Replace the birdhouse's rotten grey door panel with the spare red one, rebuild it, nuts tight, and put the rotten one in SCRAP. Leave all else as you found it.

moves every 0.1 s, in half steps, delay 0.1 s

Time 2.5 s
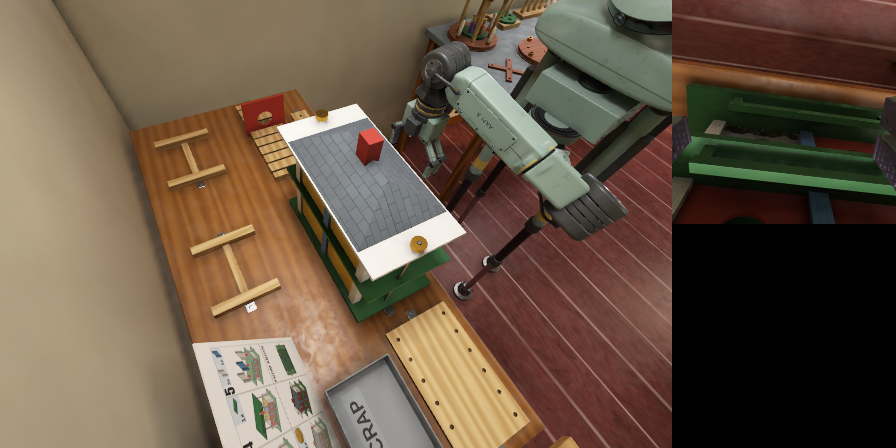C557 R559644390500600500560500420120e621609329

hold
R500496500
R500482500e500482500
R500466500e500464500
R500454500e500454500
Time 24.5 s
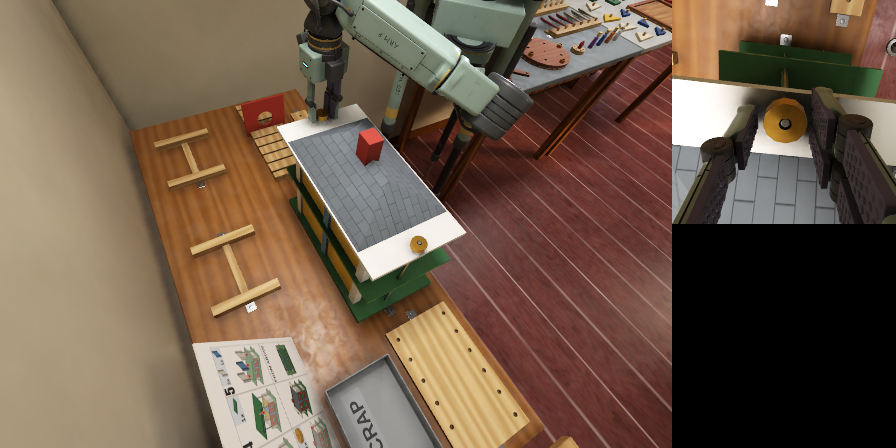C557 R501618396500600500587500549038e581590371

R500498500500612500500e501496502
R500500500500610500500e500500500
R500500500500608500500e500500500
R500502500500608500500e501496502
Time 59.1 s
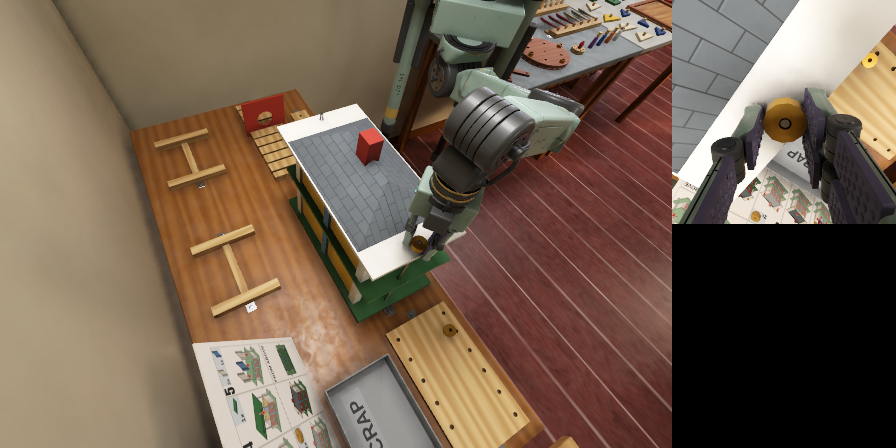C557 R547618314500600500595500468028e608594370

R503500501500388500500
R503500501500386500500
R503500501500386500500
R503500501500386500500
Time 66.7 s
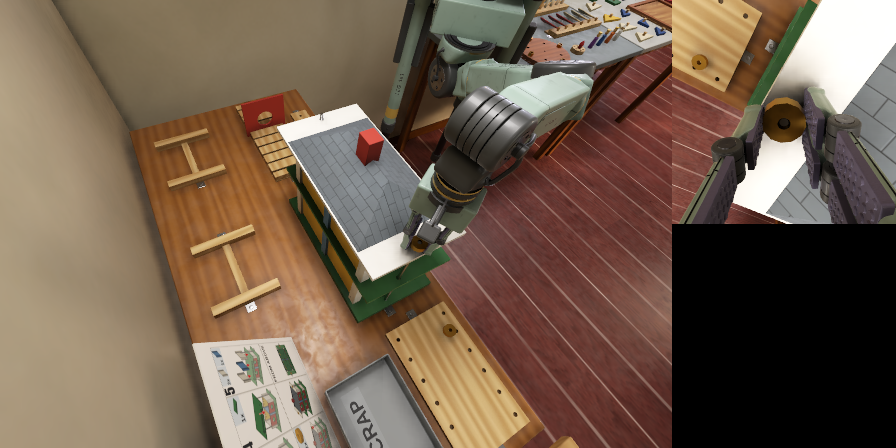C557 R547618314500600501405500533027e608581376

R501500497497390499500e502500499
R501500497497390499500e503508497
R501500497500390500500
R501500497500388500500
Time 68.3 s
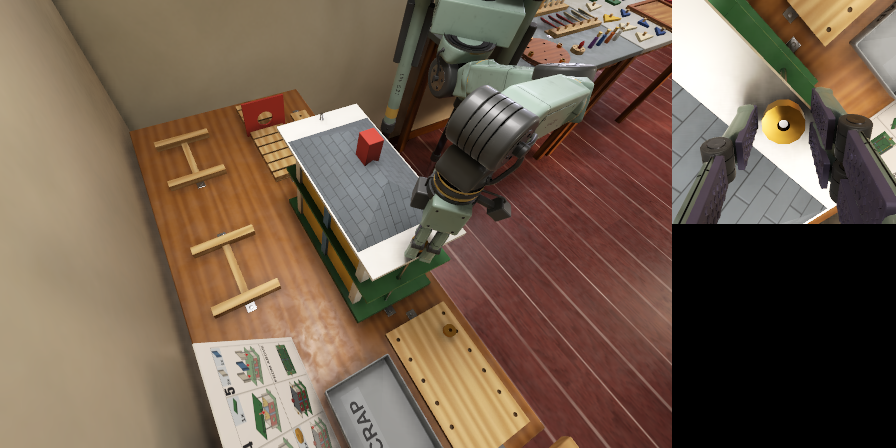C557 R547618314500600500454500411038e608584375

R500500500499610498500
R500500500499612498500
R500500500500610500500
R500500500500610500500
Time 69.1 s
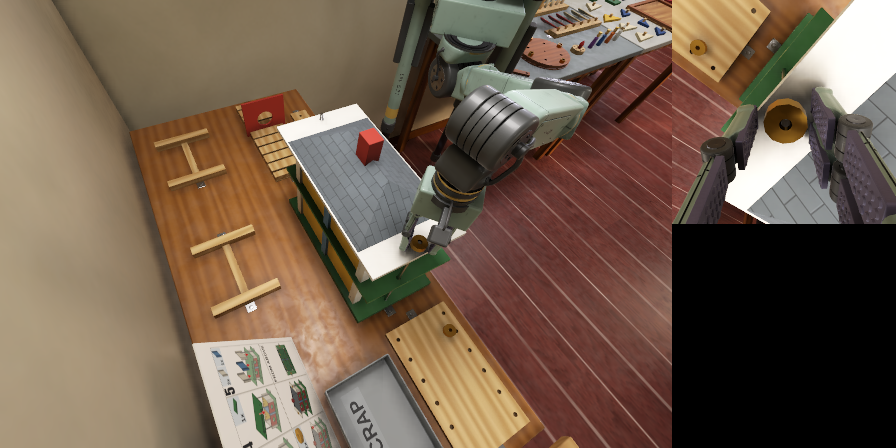C557 R547618314500600500416500554038e608589372

R500500500499612498500
R500500500499612498500
R500500500500610500500
R500500500502610499500
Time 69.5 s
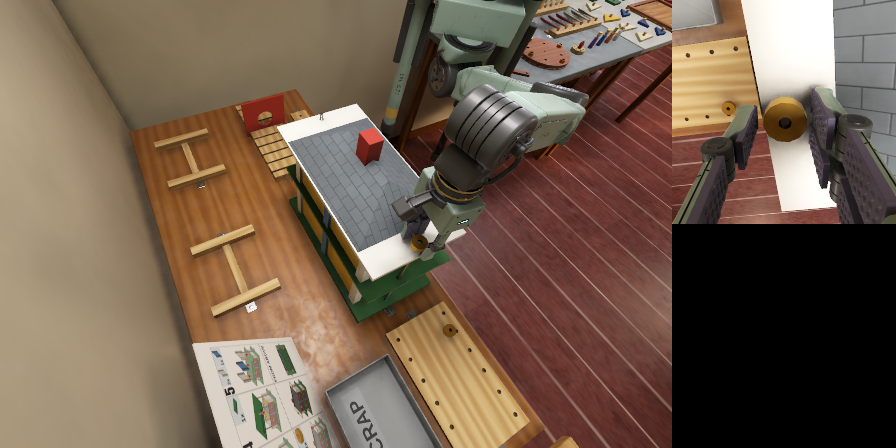C557 R547618314500600500483500599038e608591371

R500500500502612499500
R498500501500610500500e501498502
R500500500500610500500
R500500500500610500500
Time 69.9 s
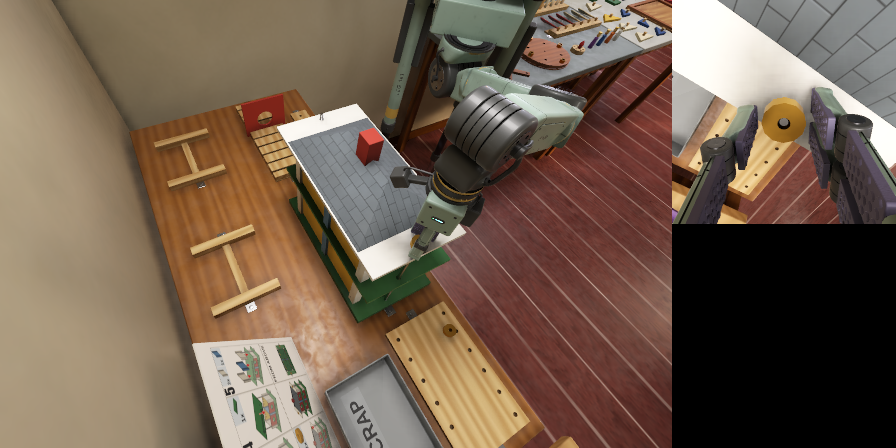C557 R547618314500600500554500584038e608592371

R499500498500610500500
R500500500500610500500
R500500500500612500500e502494504
R500500500500612500500e502486505
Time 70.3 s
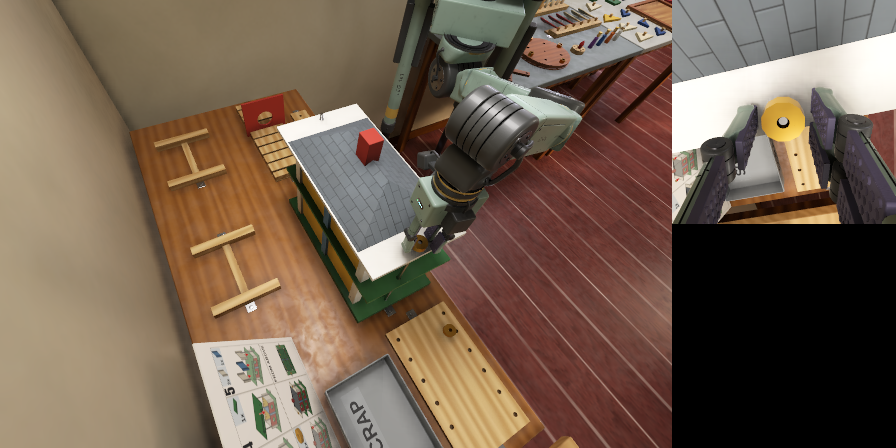C557 R547618314500600500599500517038e607593370

R500500500500604500486
R500500500500564500500
R500500500500526500500
hold
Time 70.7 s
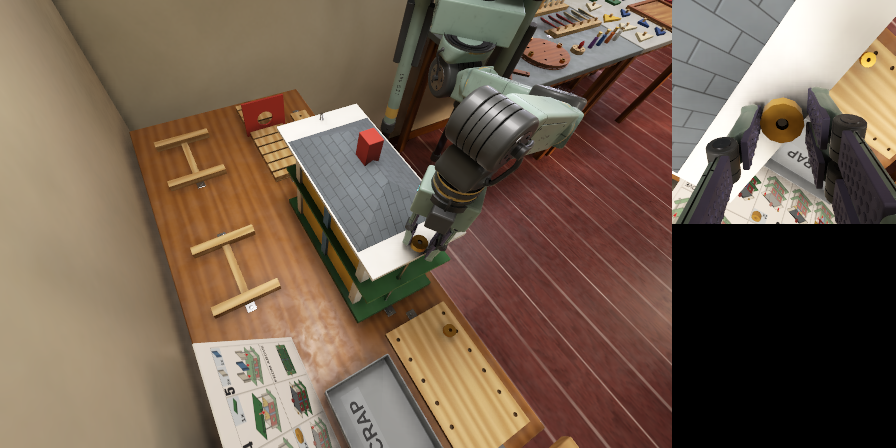C557 R547618314500600500590500457030e608592370

hold
R502500499
R502500499500498500493
hold
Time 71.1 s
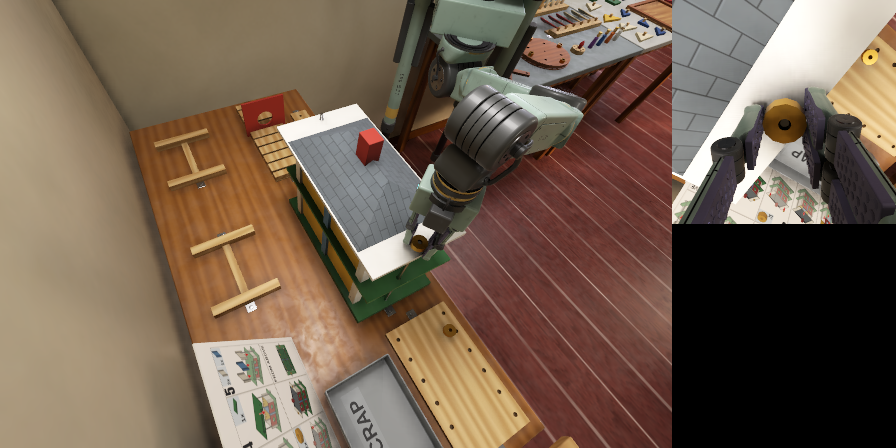C557 R547618314500600500590500456028e608592370

hold
R502500499499454498500
R502500499499406498500
R502500499500388500500
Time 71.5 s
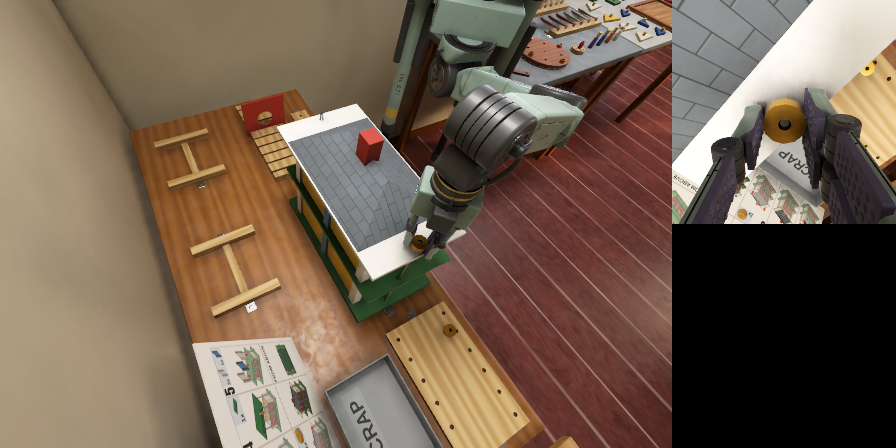C557 R547618314500600500599500487028e608591371

R504500498500386500500
R504500498500388500500
R504500498500388500500
R502500499500384500500
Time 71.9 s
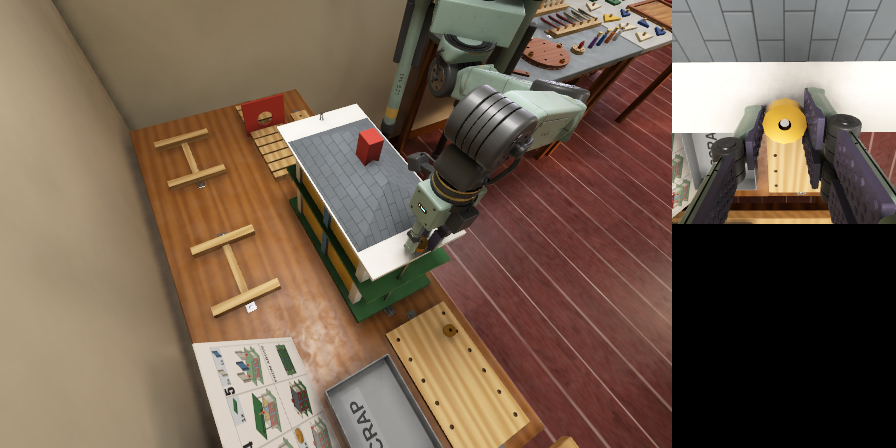C557 R547618314500600500582500557028e608590372

R502500499500386500500
R502500499500386500500
R502500499500388500500
R502500499500386500500
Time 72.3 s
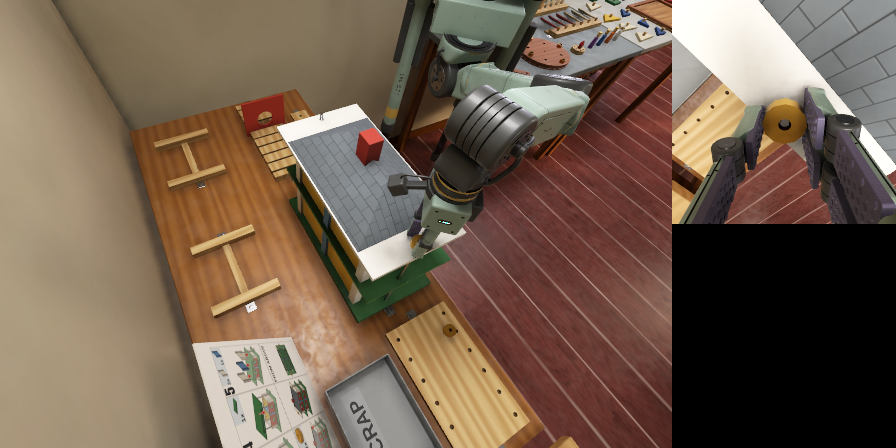C557 R547618314500600500512500599028e608587373

R502500499500390500500
R502500499500390500500
R502500499500390500500
R502500499500392500500
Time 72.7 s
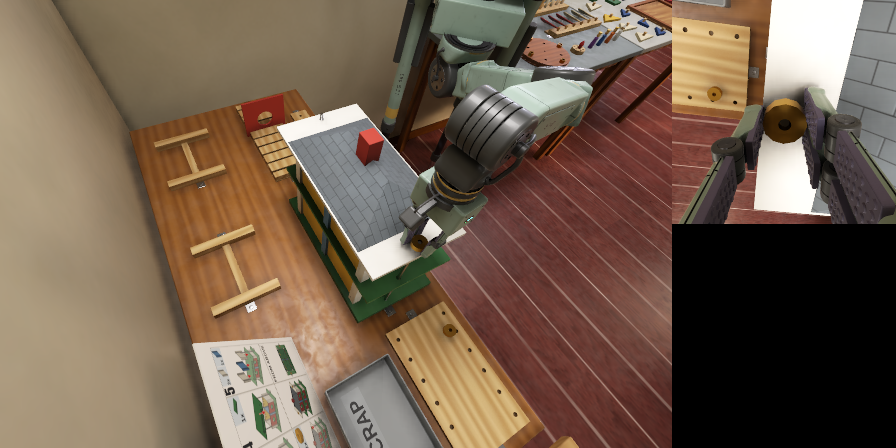C557 R547617314500600500427500568028e608583375

R502500499500390500500
R500500500500388500500e499496503
R500500500500388500500
R500500500500392500500
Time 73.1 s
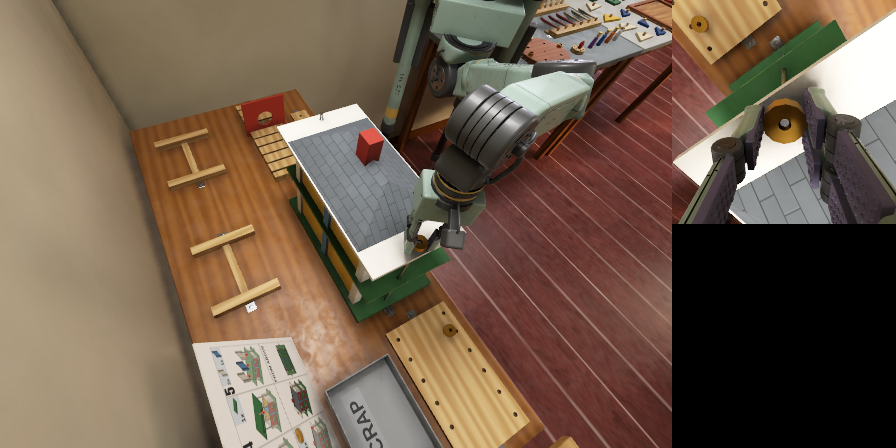C557 R547617314500600500400500502028e608582376

R500500500500388500500e499502498
R500500500500388500500
R500500500500388500500e499504498
R502500499500388500500e501504497
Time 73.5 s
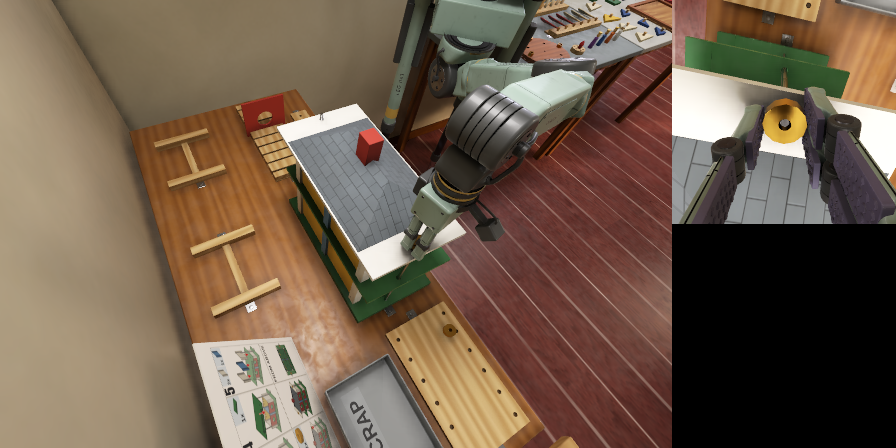C557 R547617314500600500431500427028e608581376

R501500497500388500500
R501500497500390500500
R501500497499396498510
R501500497499432498500
